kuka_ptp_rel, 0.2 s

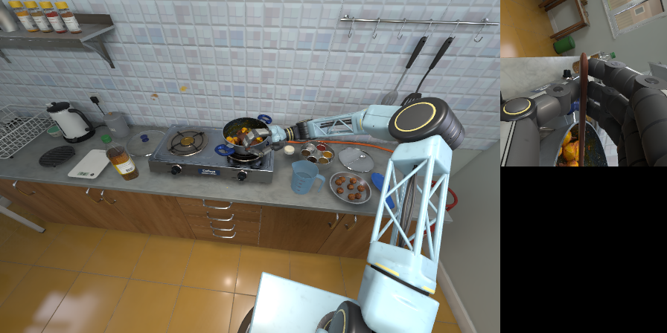R joints 14 60 43 88 44 71 -100, 657 414 252, -48 86 -16, 32 34 88, 1, tips 0 -14 174, 30 9 177, 0 10 178, -30 11 178. Torso joints 515. Base. Head 16 48. Camera 17 225 845, 65 18 -74, 27 -96 0

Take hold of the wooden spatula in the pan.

PTP_REL {A1 -0.85, A2 -0.49, A3 -0.31, A4 -3.25, A5 2.00, A6 2.13, A7 8.49}
GRIP(0.0)
